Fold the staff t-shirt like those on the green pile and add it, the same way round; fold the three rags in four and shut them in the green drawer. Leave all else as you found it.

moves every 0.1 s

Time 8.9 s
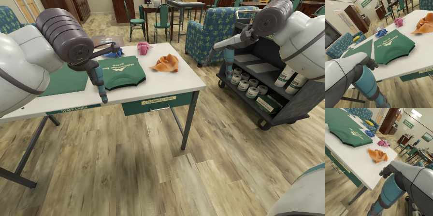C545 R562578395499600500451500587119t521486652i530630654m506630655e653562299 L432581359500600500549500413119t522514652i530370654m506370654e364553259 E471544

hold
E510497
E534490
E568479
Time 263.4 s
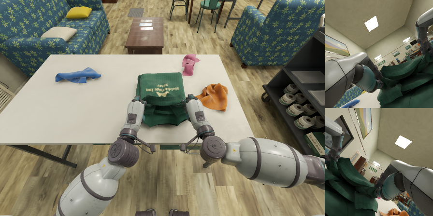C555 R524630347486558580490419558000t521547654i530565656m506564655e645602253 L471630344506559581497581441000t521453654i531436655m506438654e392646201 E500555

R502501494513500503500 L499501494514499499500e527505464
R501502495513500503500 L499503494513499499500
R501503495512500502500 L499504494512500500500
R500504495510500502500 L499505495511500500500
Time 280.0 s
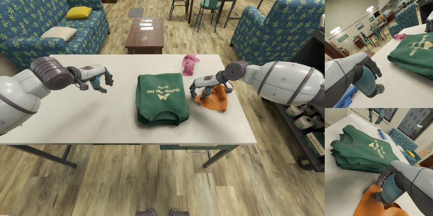C555 R549651377498600501411498545022t521536653i530579654m505579655e645568283 L423623369506598516466518408026t521465653i530419655m506419655e335583250 E500555

R500504500
hold
hold
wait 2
R500502500
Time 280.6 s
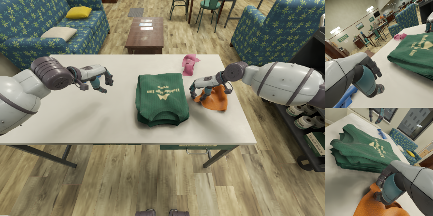C555 R549651377498600501411498545022t521536653i530579654m505579655e645568284 L423623369506598516466518408026t521465653i530419655m506419655e335583250 E500555

R500503500
R499503500
R499503500
hold
hold
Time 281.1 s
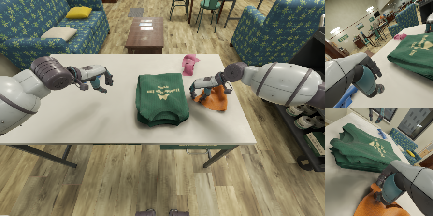C555 R549652377499600501411498545022t521536653i530579654m505579655e645569284 L423623369506598517466518408026t521465653i530419655m506419655e335583250 E500555

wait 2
R500503499
Rt500503500i500498500m500497500
R501503499t500505500i500496500m500495500
R502503499m500495500
R502503499t500505500i500496500m500495500
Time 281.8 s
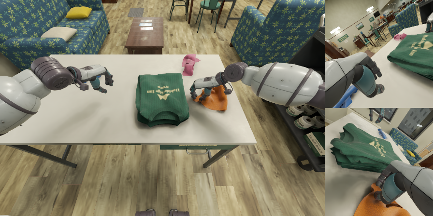C555 R549652377499600501411498545015t521540653i530576654m506575655e645569284 L423623369506598517466518408026t521465653i530419655m506419655e335583250 E500555

R502503499t500504500i500496500m500495500
Rt500504500i500496500m500495500
R502503499t500504500i500495500m500494500
R502503499t500504500i500495500m500494500
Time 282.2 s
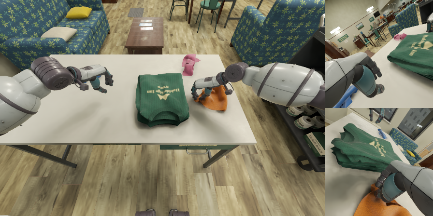C555 R550652377499600501411498545005t521544653i530572655m505569655e645569283 L423623369506598517466518408026t521465653i530419655m506419655e335583250 E500555

R502503499t500504500i500495500m500494500
Rt500504500i500495500m500494500
Rt500505500i500495500
Rt500505500i500494500
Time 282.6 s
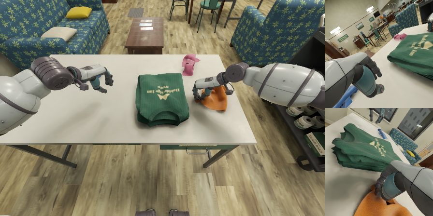C555 R550652377498600502411498545000t521547654i530566655m505562655e646569283 L423623369506598517466518408026t521465653i530419655m506419655e335583250 E500555

Rt500506499i500494499
Rt500504499i500497499m501497499
Rt501511497i500493498m501495498
Rt502517494i499490496m501493497
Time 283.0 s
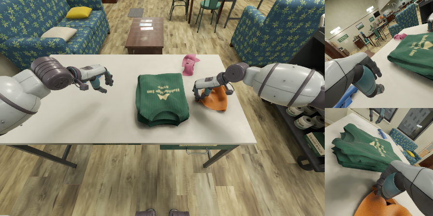C555 R550652377498600502411498545000t521548654i530564655m506562655e646569283 L423623369506598517466518408026t521465653i530419655m506419655e335583250 E500555

R501503499499500500500t502520493i499488495m501493496
Rt502520493
hold
hold
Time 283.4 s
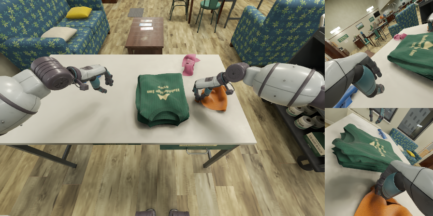C555 R550652376498600501411498545000t521550654i530562654m506562655e646569283 L423623369506598517466518408026t521465653i530419655m506419655e335583250 E500555

R501492500
R503483501
R505470502
R505462501
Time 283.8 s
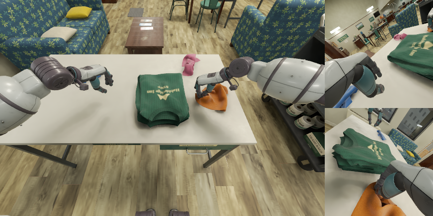C555 R551642377498600501411498545000t520551653i530562654m507561655e647566281 L423623369506598516466518408026t521465653i530419655m506419655e335583250 E500555

R504457502500502500500e507482496
R504458502500504501500e507481496
R503457504501507502500
R503458504502509502500
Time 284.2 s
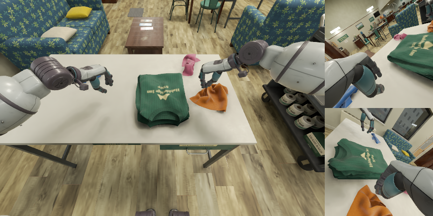C555 R553624378497600503414496552000t520552653i530563655m507560654e650559279 L423623369506598516466518408026t521465653i530419655m506419655e335583250 E500555

R503457504502511502500m500495498 L500500500
R503458504502511503500
R503458505502511503500t501500500i500501500m499504500e506484493
R502458505502511503500e505485494
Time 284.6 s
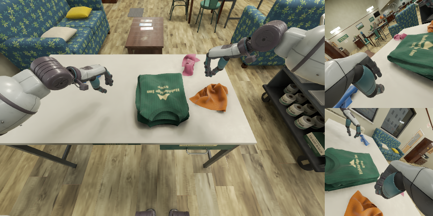C555 R554606380494600506424491565000t520552653i530564655m506561654e653553275 L423623369506598517466518408026t521465653i530419655m506419655e335583250 E500555

R501458506502511502500i500501500e504486496
R501459505502511502500t502504499i500497499m500501500e503487497
R501458506503511503500t502502499i500498499e503488496
R499457506504510504500e503489496
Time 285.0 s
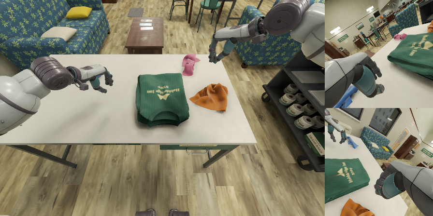C555 R554587382491599512436485576000t520551653i530565655m506564654e655547274 L423623369506598517466518408026t521465653i530419655m506419655e335583250 E500555

R496459505506510504500e502490497
R493460505508511504500t502504499i499497499
R489459506508510504500
R487462506508510504500i500498499
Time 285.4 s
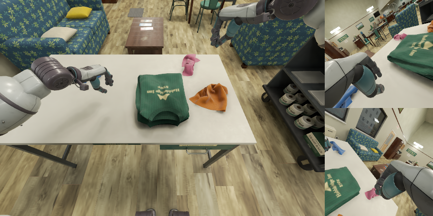C555 R551570385487596523450474582000t520551653i530565655m506564654e655544274 L423623369506598516466518408026t521465653i530419655m506419655e335583250 E500555

R484462507508510504500t501503499
R482463507508510504500e494492512
R483467507507509504500
R485472505506507503500
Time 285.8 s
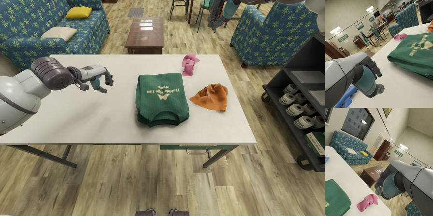C555 R544555389486593535464462585000t520552653i530565654m506564654e653541279 L423623369506598516466518408026t521465653i530419655m506419655e335583250 E500555

R488480504504505502500
R492486503503504502500
R496493502
hold
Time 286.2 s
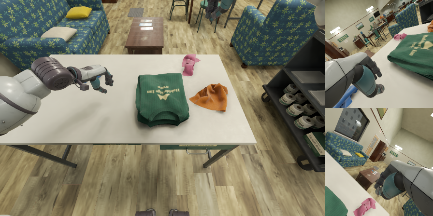C555 R541549390485591539469458585000t520552653i530565654m506564654e650540282 L423623369506598516466518408026t521465653i530419655m506419655e335583250 E500555

Rt501502499
Ri500498500
hold
hold
R501510498499497499500t501500500i500501500m500502500
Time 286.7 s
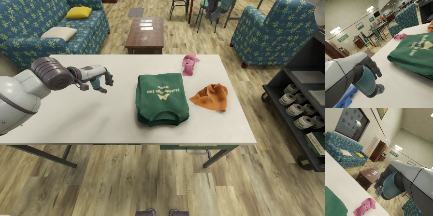C555 R541549390485591539468458585000t520551652i531565655m506564654e650540282 L423623369506598516466518408026t521465653i530419655m506419655e335583250 E500555

R504520496497493498500t501491501i500509501m500508501
R506531494495490497500t501482501i501517501m500513501
R507537492494487496500t501479500i500518500m500518500e506504489
R507543492493486495500i500516500m500512499e506504490
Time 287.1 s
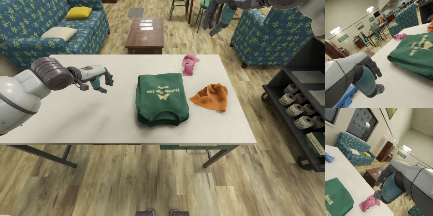C555 R543562387485594531455465582020t521536653i531579656m506576655e652543278 L423623369506598517466518408026t521465653i530419655m506419655e335583250 E500555

R507543492493485495500i499508499m500510500
R506544491493485495500t500498500
R506543492493486496500i499500499
R505545492492486496500
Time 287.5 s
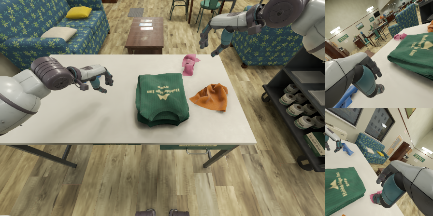C555 R546580383487597519436477573036t521529653i530587655m506586655e654546276 L423623369506598517466518408026t521465653i530419655m506419655e335583250 E500555

R504545492493486495500
R503546491494486495500e497509504
R502547490495487495500e497510504
R502547490497487496500e497513503
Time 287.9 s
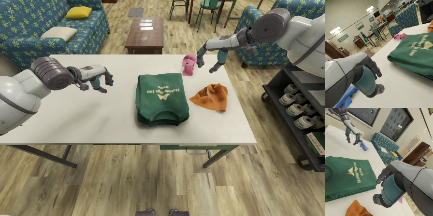C555 R547600379491599508421488560036t521529653i530586654m506586655e652551278 L423623369506598517466518408026t521465653i530419655m506419655e335583250 E500555

R502548490497488496500e496514504
R503547490497488496500e495514505
R502547490497488495500e494514506
R501544491498489496500e494514506
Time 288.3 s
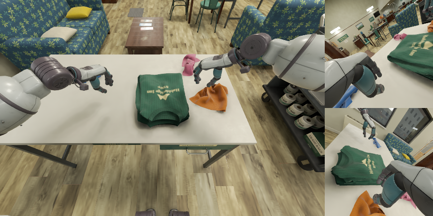C555 R548621374496600503411495545036t521529653i530586654m506586655e650557279 L423623369506598516466518408026t521465653i530419655m506419655e335583250 E500555

R500537493498491497500
R501528494498494497500
R500518496499496498500
R500510498500498499500
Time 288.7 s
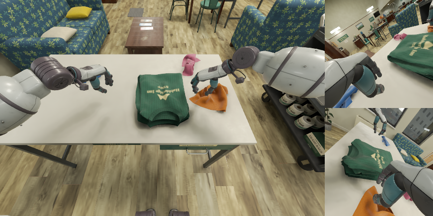C555 R548633371500600500406500535036t521529653i530586654m506586655e648561281 L423623369506598516466518408026t521465653i530419655m506419655e335583250 E500555

hold
hold
hold
R499500501500496500500t500501500i500499500m500498500
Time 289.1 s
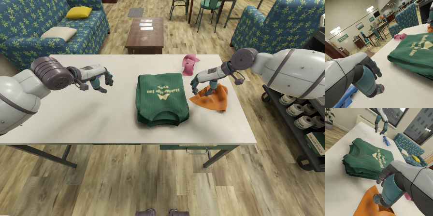C555 R549635371500600501406500534036t521529653i530586654m506586655e648562281 L423623369506598516466518408026t521465653i530419655m506419655e335583250 E500555

R499500503500492500500i501500500m500499500
R498500504500488500500t501505499i500497499m500498499
R498501505499485501500t500501500i500499500m500499500
R498501505499484501500i499500500
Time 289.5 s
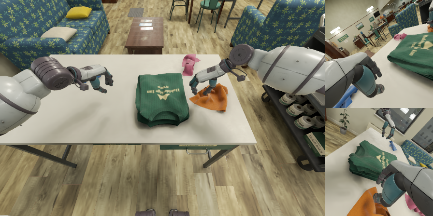C555 R548635373499600500401499515032t521532653i530585654m506584654e645564285 L423623369506598516466518408026t521465653i530419655m506419655e335583250 E500555

R498502505500484500500t500505500i500497500m500498500e489502515
R498502504500484500500t501512498i500493499m500495499
R499502504499484500500t500501500i500499500m500499500
R499503504499484500500i500501501m500501500
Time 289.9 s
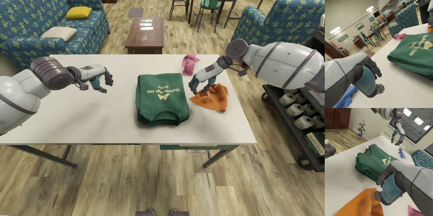C555 R547635375498600500400498491023t522538652i530581654m506581654e640565291 L423623369506598516466518408026t521465653i530419655m506419655e335583250 E500555

R499504504500485500500
R498504503500485500500t500497501
R499505503500484500500
R499506502499484500500
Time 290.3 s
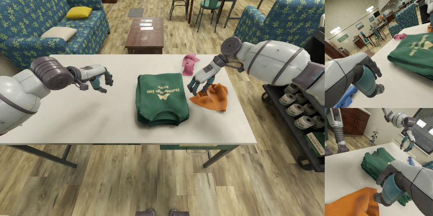C555 R546637376498600500405498468029t521533653i530583655m506583654e635568297 L423623369506598516466518408026t521465653i530419655m506419655e335583250 E500555

R499506502499484499500e485501515
R499506502500484499500e485499515
R499507502500485500500
R500512500499487500500
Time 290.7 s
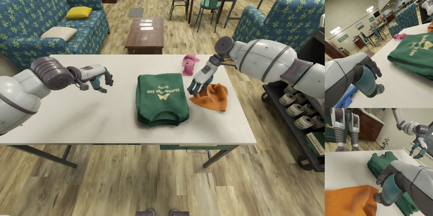C555 R546641377498600499415497447029t521533653i530583655m506583654e629569303 L423623369506598516466518408026t521465653i530419655m506419655e335583250 E500555

R500516500499490500500
R500519500500495500500
R500520500
R501518500500500499500
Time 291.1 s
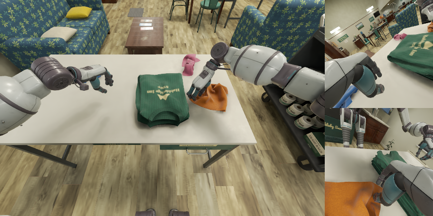C555 R546649376498600498419497442029t521533653i530583655m506583654e625573305 L423623369506598516466518408026t521465653i530419655m506419655e335583250 E500555

R500512500
R500506500
hold
hold
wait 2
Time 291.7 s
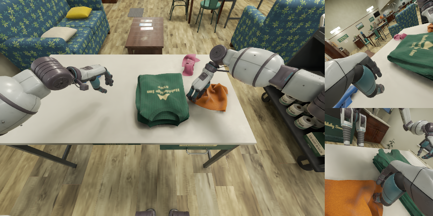C555 R546651377498600498419498442029t521533653i530583655m506583654e624574305 L423623369506598516466518408026t521465653i530419655m506419655e335583250 E500555

R500502500
R499503500
R499504500
R500503500
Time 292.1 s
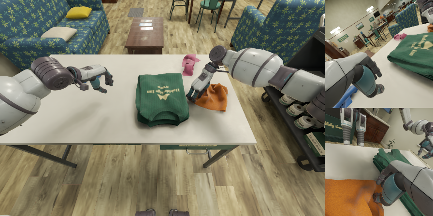C555 R546652377498600498419498442029t522533653i530583655m506583654e624575305 L423623369506598517466518408026t521465653i530419655m506419655e335583250 E500555

R500504499
hold
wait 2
R501503500
Rt500504500i500496500m500497500
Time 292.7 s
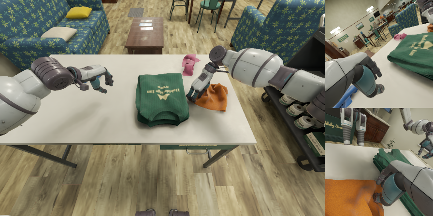C555 R546652377499600499419498442029t521533653i530583655m506583654e624575305 L423623369506598516466518408026t521465653i530419655m506419655e335583250 E500555

R502503501t500506500i500494500m500496500
R502504501i500494500m500496500
R502504501t500505500i500494500m500495500
R502504501t500505500i500494500m500496500
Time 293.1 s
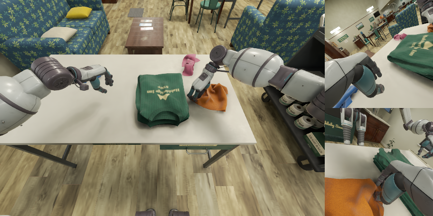C555 R547652377499600499419498442018t521538653i530576655m506577654e624575305 L423623369506598517466518408026t521465653i530419655m506419655e335583250 E500555

R502503501t500505500i500494500m500495500
R502503501t500505499i500493499m500495500
R502504501t500506499i500493499m500495500
R502504501t500506500i500494500m500495500
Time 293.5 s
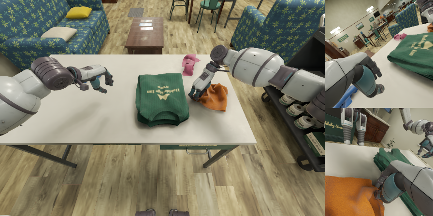C555 R548652378499600499419498442007t521542653i530568654m506571654e624575305 L423623369506598517466518408026t521465653i530419655m506419655e335583250 E500555

R502503501t500504500i500495500m500495500
R502503501t500505500i500495500m500495500
Rt500506500i500494499m500495500
R500504500m500495500
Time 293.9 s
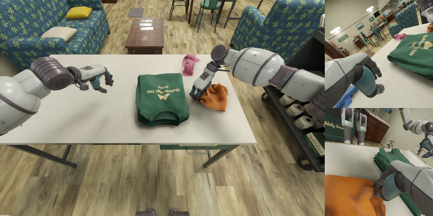C555 R549652378498600498419498442000t521546654i530564655m506566655e624575305 L423623369506598517466518408026t521465653i530419655m506419655e335583250 E500555

R500504500m500495500
R500504500t500504499i500496499m500499500
Rt501511497i500491497m500498499
Rt501517494i499487495m500496497
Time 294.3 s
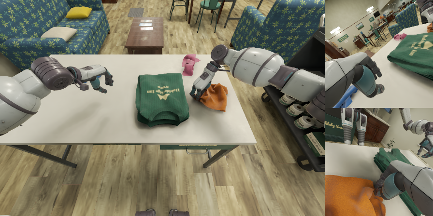C555 R549652378499600499419498442000t522547654i531564655m506563654e624575305 L423623369506598517466518408026t521465653i530419655m506419655e335583250 E500555

Rt502521493i499485494m501495497
hold
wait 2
R500500500500500500500
R501496500
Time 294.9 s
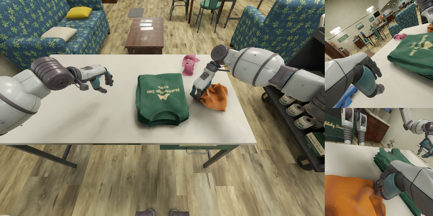C555 R549652378499600499419498442000t521548654i531564655m506561653e624575305 L423623369506598516466518408026t521465653i530419655m506419655e335583250 E500555

R501491500
R502484500500500501500
R503479500
R503479500
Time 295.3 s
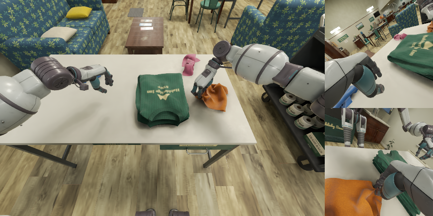C555 R549646378498600499419498442000t521548654i531564655m506561653e625573304 L423623369506598517466518408026t521465653i530419655m506419655e335583250 E500555

R503482500
R502487500
R501491500e502493501
R501495500
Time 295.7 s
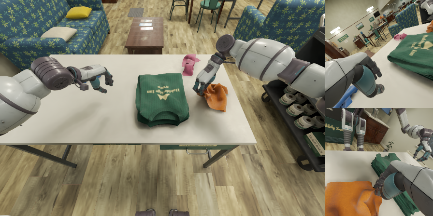C555 R550639378498600499419498442000t521548654i531564655m506561653e627570304 L423623369506598516466518408026t521465653i530419655m506419655e335583250 E500555

hold
hold
hold
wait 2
R503495500500504500500
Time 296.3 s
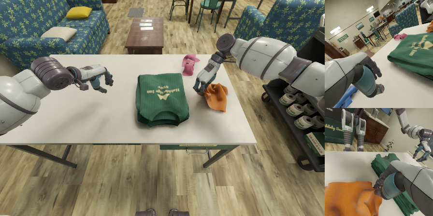C555 R551639378498600499419498442000t521548654i531564655m506561653e627569304 L423623369506598516466518408026t521465653i530419655m506419655e335583250 E500555

R508488500500508501500
R512480500500513501500
R514477500500516502500
R514474501500517502500
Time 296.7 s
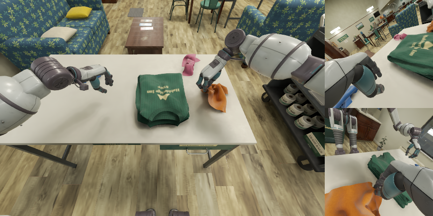C555 R555631378497600499410496457000t521548654i531564655m506561653e634567299 L423623369506598517466518408026t521465653i530419655m506419655e335583250 E500555

R513474501499517502500e520487482
R511473502499517502500
R509473501500517502500
R508472501500518502500
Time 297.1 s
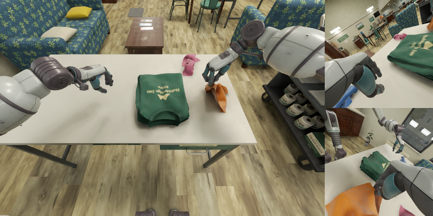C555 R560620379494600499402494481000t521548654i531564655m506561653e642561291 L423623369506598516466518408026t521465653i530419655m506419655e335583250 E500555

R507472501500518502500
R504472502500517502500
R502471502500517502500e512486486
R500471502501517503500e513485484
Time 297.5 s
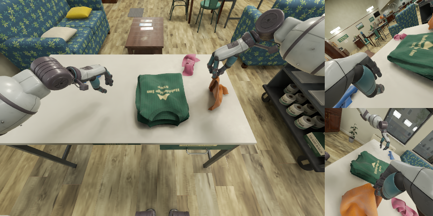C555 R562607380492600501401492507000t521548654i531564655m506561653e647557284 L423623369506598517466518408026t521465653i530419655m506419655e335583250 E500555

R499470502502517503500
R498471501502517504500
R497469502502517504500
R496470502502517504500
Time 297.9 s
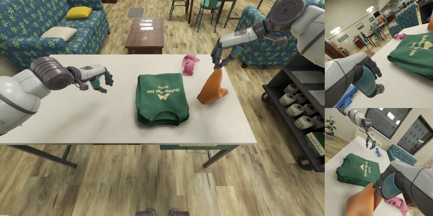C555 R561594381488599506406487532000t521548654i531564655m506561653e652552277 L423623369506598517466518408026t521465653i530419655m506419655e335583250 E500555

R494469502502517504500
R493468502503516504500e507486489
R492468502503516504500e505485492
R491468502502517504500e504487493
